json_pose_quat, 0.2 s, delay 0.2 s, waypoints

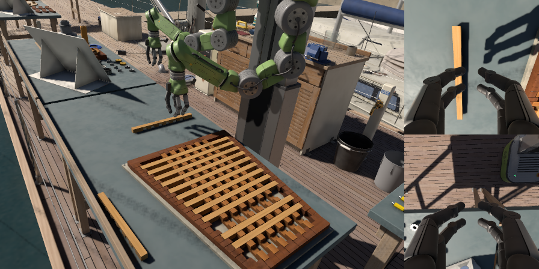R 215 -608 85, 0 0 -100, 0 100 0, 23, tips 18 -19 146, 18 19 146, -18 19 146, -18 -19 146. L 408 -40 68, 0 1 -100, 0 100 1, 22, tips 18 19 146, 18 -19 147, -18 -19 146, -18 19 146. Base. Camera 992 885 633, -53 -67 -52, -81 58 7
{"right": {"position": [0.215, -0.608, 0.085], "rotation": [0.000, 0.000, 1.000, 0.000], "gripper": 0.023, "thumb": [0.018, -0.019, 0.146], "index": [0.018, 0.019, 0.146], "middle": [-0.018, 0.019, 0.146], "ring": [-0.018, -0.019, 0.146]}, "left": {"position": [0.408, -0.040, 0.068], "rotation": [0.001, 0.002, -1.000, -0.005], "gripper": 0.022, "thumb": [0.018, 0.019, 0.146], "index": [0.018, -0.019, 0.147], "middle": [-0.018, -0.019, 0.146], "ring": [-0.018, 0.019, 0.146]}, "base": [0.000, 0.000, 0.000]}

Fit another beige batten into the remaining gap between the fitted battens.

{"right": {"position": [0.214, -0.607, 0.085], "rotation": [-0.001, 0.000, 1.000, 0.000], "thumb": [0.018, -0.020, 0.147]}, "left": {"position": [0.395, -0.073, 0.063], "rotation": [0.002, -0.002, -1.000, -0.001], "gripper": 0.021, "index": [0.018, -0.018, 0.146], "middle": [-0.018, -0.020, 0.146]}}
